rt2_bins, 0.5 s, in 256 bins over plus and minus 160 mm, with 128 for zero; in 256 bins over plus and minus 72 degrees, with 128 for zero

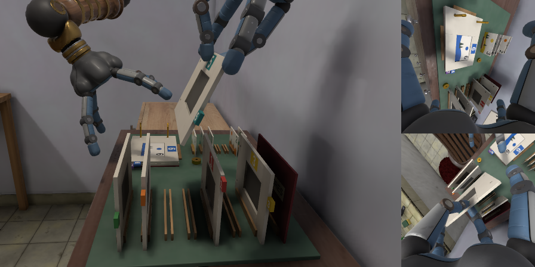R 695 -171 1182, -42 0 -91, 91 0 -42, 0, tips 0 -10 178, 116 0 177, 0 9 179, -116 0 177. L 543 77 1002, 61 0 -79, 46 81 36, 195, tips 0 136 160, 137 0 162, 0 -138 162, -137 0 162. Base. Camera 613 -627 1217, 13 93 -34, 99 -12 5

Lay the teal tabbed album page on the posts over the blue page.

0 128 132 128 128 128 128 255 128 128 128 128 128 128 128 128 128 128 128 128 134 108 167 132 120 124 0 128 113 140 114 128 137 128 142 136 142 128 137 128 128 128
